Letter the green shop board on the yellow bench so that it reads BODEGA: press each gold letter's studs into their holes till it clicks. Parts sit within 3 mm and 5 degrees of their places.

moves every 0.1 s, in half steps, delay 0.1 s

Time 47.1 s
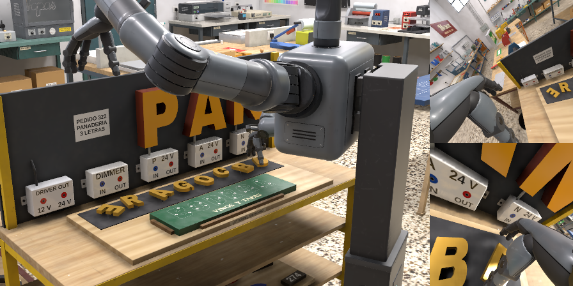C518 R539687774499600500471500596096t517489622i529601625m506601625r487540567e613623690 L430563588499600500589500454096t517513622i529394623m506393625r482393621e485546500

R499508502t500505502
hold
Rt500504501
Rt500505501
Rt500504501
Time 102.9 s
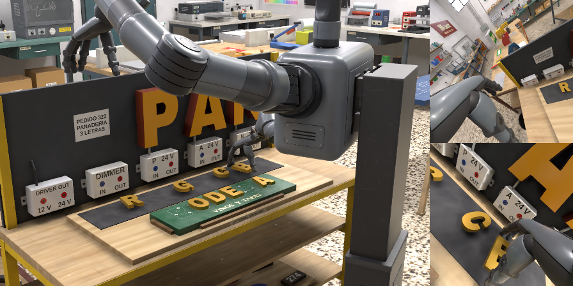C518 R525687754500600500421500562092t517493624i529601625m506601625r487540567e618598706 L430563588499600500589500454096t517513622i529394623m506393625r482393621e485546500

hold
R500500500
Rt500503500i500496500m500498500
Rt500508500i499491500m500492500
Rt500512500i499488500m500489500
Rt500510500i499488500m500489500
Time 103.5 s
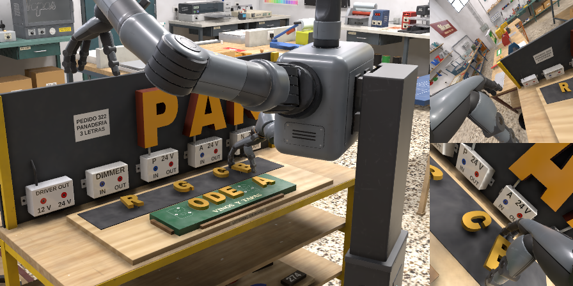C518 R525687754499600500421499562076t517500624i528592625m506594625r487540567e618598706 L430563588499600500589500454096t517513622i529394623m506393625r482393621e485546500

Rt500510500i499494501m500488500
Rt500504500i500498500m500499499
Rt501516500i500494500m500496499r500500498
Rt501526499i499488500m500491499r500500497
Rt502529498i499486500m500488499
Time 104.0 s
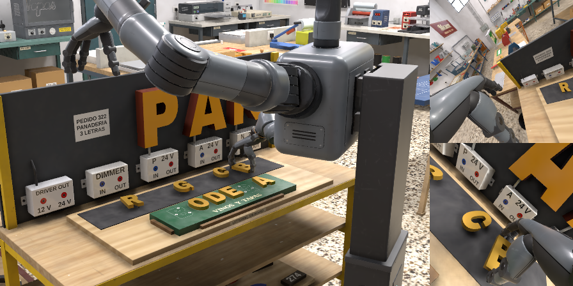C518 R525687754499600500421499562071t516503623i528590625m506591624r487540565e618598706 L430563588499600500589500454096t517513622i529394623m506393625r482393621e485546500

Rt502529498i499484500m500486499r500500497
Rr500500497
hold
Rr500500497
R500496500
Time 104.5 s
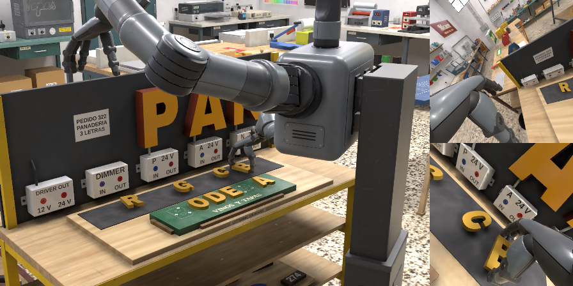C518 R525687754499600500421499562070t516503624i527590625m506590625r487540561e618598706 L430563588499600500589500454096t517513622i529394623m506393625r482393621e485546500

R500482500
R500462497t503529498r500501497
R493444487
R483438467500502500500
R465456433500504500500
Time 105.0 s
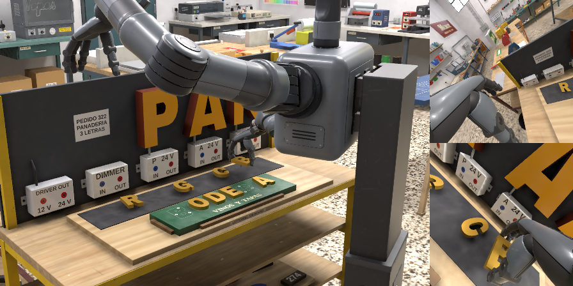C518 R523677751499600500422499562070t516503624i527590625m506590625r487541557e620591708 L430563588499600500589500454096t517513622i529394623m506393625r482393621e485546500

R450482404498506499500r500502499e493530492
R439496385500506500500e481552488
R436498380500506500500e471562485
R435500377500506500500e462570481
R435498377500506500500e451574478
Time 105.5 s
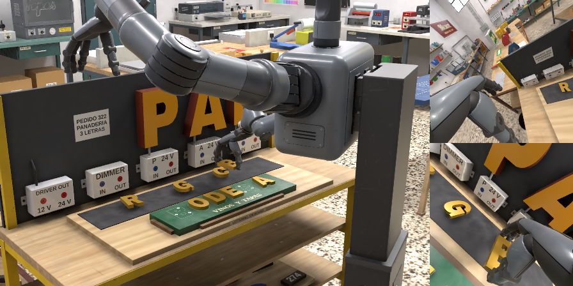C518 R508675721500600500426500567070t516503624i527590625m506590625r486543556e615605704 L430563588499600500589500454096t517513622i529394623m506393625r482393621e485546500

R435498377500506500500e441572475
R435498377499506502500e432570471
R437498379499506502500e426566466
R437498379500506500500e419562458
R435498377500506500500e411556452
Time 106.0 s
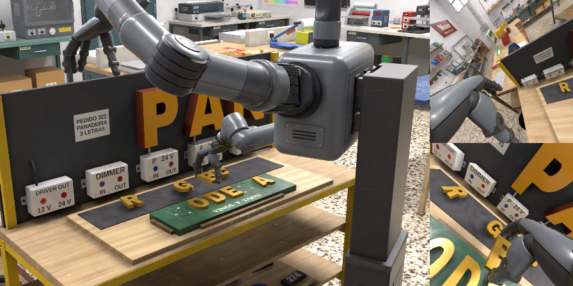C518 R491674689499600500430499571070t516503624i527590625m506590625r486543556e596623695 L430563588499600500589500454096t517513622i529394623m506393625r482393621e485546500

R437500379500504500500e409548445
R438500380500504500500e409540441
R442500385500506500500e411530439
R452508405
R463518429499504502500
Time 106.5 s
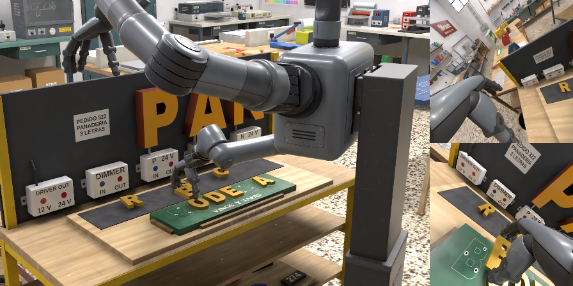C518 R475675658500600501434499575070t516503624i527590625m506590625r486543556e573633680 L429563588499600500589500454096t517513622i529394623m506393625r482393621e485546500

R480524460
R494526485
R500518497
hold
hold
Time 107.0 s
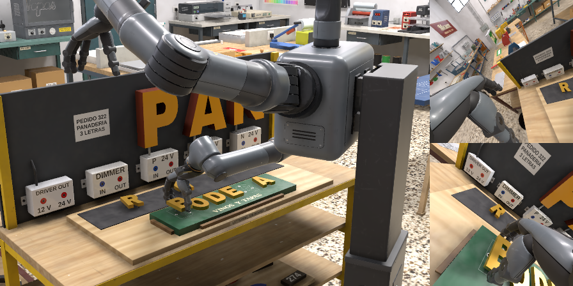C518 R472680653499600500435499576070t516503624i527590625m506590625r486543556e570635675 L430563588499600500589500454096t517513622i529394623m506393625r482393621e485546500

hold
hold
Rt504529498
hold
hold
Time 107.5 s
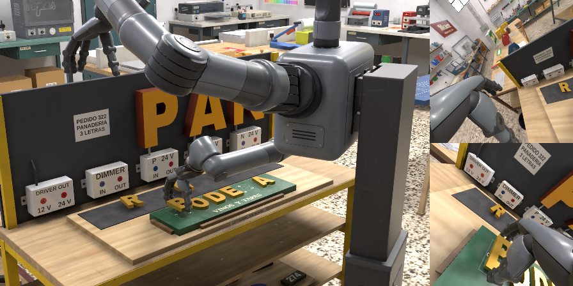C518 R472680653499600500434499576070t517503624i527590625m506590625r486543556e570635675 L430563588500600500589500454096t517513622i529394623m506393625r482393621e485546500

R500506500501500498500
R500514500
R500516500
R500516500
R500514500
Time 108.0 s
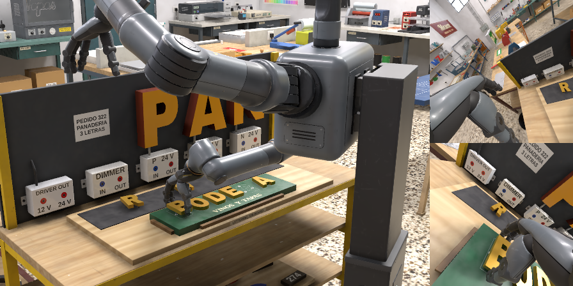C518 R472684653500600501434499576070t518503624i527590625m506590625r486543556e570635675 L429563588500600500589500454096t517513622i529394623m506393625r482393621e485546500

R500512500
R500508500
R500504500498500499500t501530498
hold
hold
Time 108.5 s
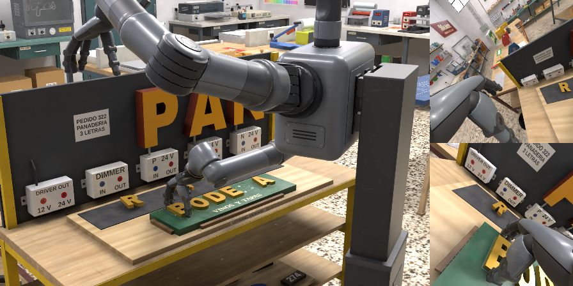C518 R472685653500600501435499576070t517503624i527590625m506590625r486543556e570635674 L430563588499600500589501454096t517513622i529394623m506393625r482393621e485546500

Rt501522499i499489500m500490499
R500502500t501508500i500496500m500497500
Rt501500500i500501500m500501500
R500498500t500499500i500501500m500501500
R500484500t500499500i500502500m500502500
R501472498t500498500i500502500m500502500e496494509
R511472489502500497500t500495500i501506500m500506500r500499502
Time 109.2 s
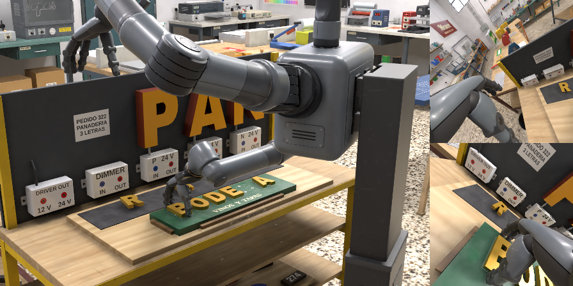C518 R472683653500600500435500576075t517500623i528592625m506592625r486543556e569635675 L429563588500600500589500454096t517513622i529394623m506393625r482393621e485546500

R525480477504500495500t500492500i501509500m500509500r500498505
R539488462506498492500t500494500r500497506
R546498452509498492500r500498507
R538512461508500493500r500499505
R523520477504500495500r500500504
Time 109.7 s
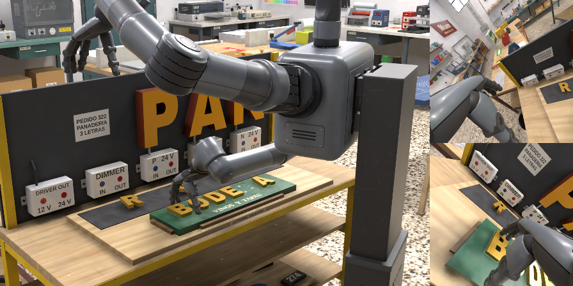C518 R481680644505600505434499575092t517492623i529601625m506601625r487540564e571636672 L430563588500600500589500454096t517513622i529394623m506393625r482393621e485546500

R509528492
R501532498
R502538501
R502544501e503500502
R500542503491498496500
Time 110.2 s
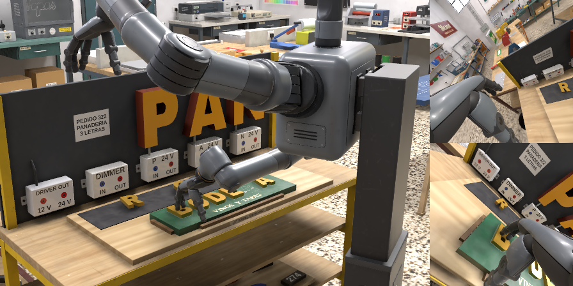C518 R483683643503600509434495575093t517492623i529602624m506602623r487540566e572637671 L431563587499600500589501454096t517513622i529394623m506393625r482393621e485546500

R499540504488498496500i500497501m500498502
R498538503493498487500m500498503
R496536502498498476500m500498504
R495520504i500496501m500497504
R496502505491498486500
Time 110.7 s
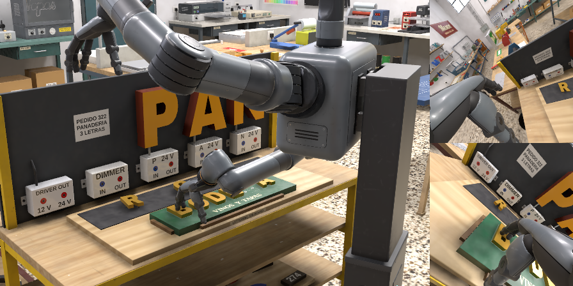C518 R483683642504599513435493575094t517492623i529603624m506603624r487540566e570637670 L431563587499600500589501454096t517513622i529394623m506393625r482393621e485546500

R498482506486498492500
R501466506488498496500i500497501
R502468501i500500501
R503486500496500499500i500502499m500501498
R501496498i500502499
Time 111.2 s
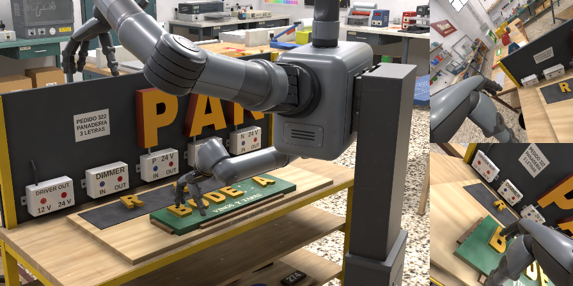C518 R482678643507599507434499575091t517492623i528599625m506600626r487540566e571637671 L429563588500600500589500454096t517513622i529394623m506393625r482393621e485546500

hold
hold
hold
hold
R500500500
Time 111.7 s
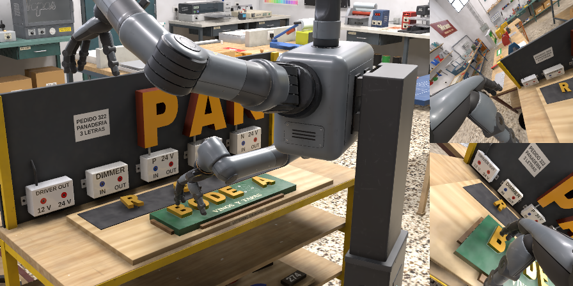C518 R482678643507600506434500575092t517492623i529601624m506601624r487540566e571637671 L429563588500600500589500454096t517513622i529394623m506393625r482393621e485546500

hold
hold
hold
R500508503e498498506
R502514501
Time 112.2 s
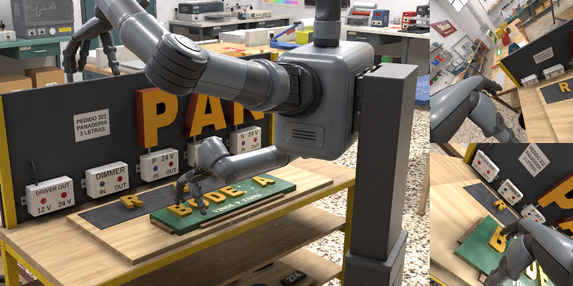C518 R482678643507600506434500575092t517492623i529601624m506601624r487540566e571636672 L429563588500600500589500454096t517513622i529394623m506393625r482393621e485546500

R502520501
R501524498
R501526498
R500522500
R500520500
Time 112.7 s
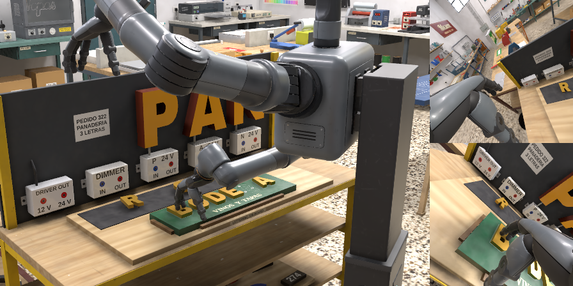C518 R482682643506600507434499575092t517492623i529601624m506601624r487540566e571637671 L430563588499600500589501454096t517513622i529394623m506393625r482393621e485546500

hold
R499518502m500500501
hold
R499522502
R499538502
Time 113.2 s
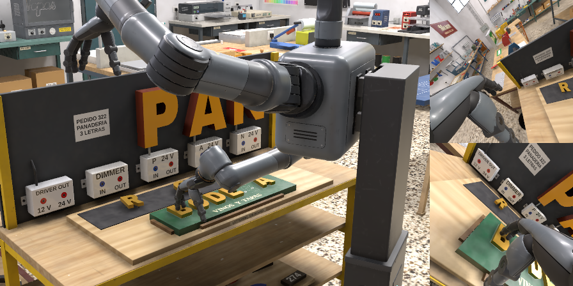C518 R482683643504600508434496575092t517492623i529601624m506601624r487540566e571637671 L430563588499600500589501454096t517513622i529394623m506393625r482393621e485546500

R499554502i500499501m500500502
R500556503489498494500
R499554504486496492500
R495550506491496483500
R492546504495498474500m500497504
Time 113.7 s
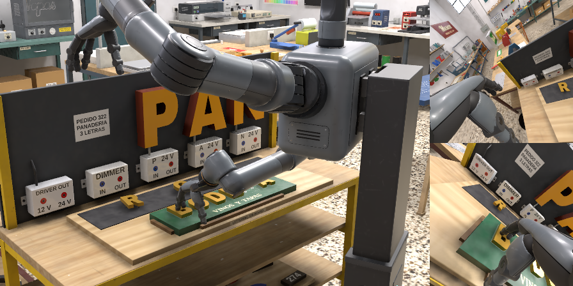C518 R483684643498599511435491575094t517492623i529602625m506603622r487540566e572637671 L432562587499600500589501454096t517513622i529394623m506393625r482393621e485546500

R495528504e481496498
R496508505486496482500i500498500m500498504
R497484508484496488500
R498466506485496493500i500498500m500498502
R500468503
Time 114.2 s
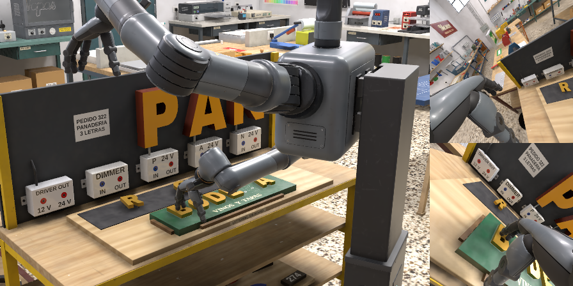C518 R482681643506599509434497575091t517492623i528599625m506600627r487540566e571637671 L429564588500600500589500454096t517513622i529394623m506393625r482393621e485546500

R504482498i500501500m500501498
hold
Ri500501500
R499504502m500501499
R500516503
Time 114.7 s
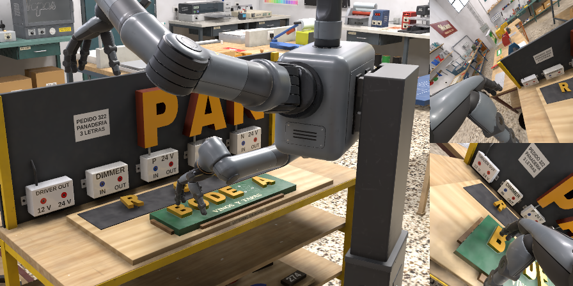C518 R482678643507600506433500575092t517492623i528600625m506601625r487540566e571636672 L430563588499600500589501454096t517513622i529394623m506393625r482393621e485546500

R504530505
R505534504
R504530501
R504522498
hold
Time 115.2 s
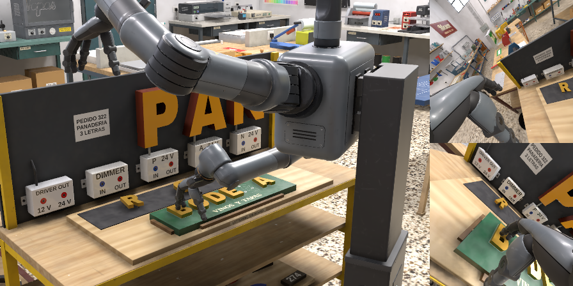C518 R483683644505600508434498575093t517492623i529602625m506602624r487540566e572637671 L430563588499600500589501454096t517513622i529394623m506393625r482393621e485546500

Rm500498501
hold
R500516503i500498500m500497502
R499506504
R498496503
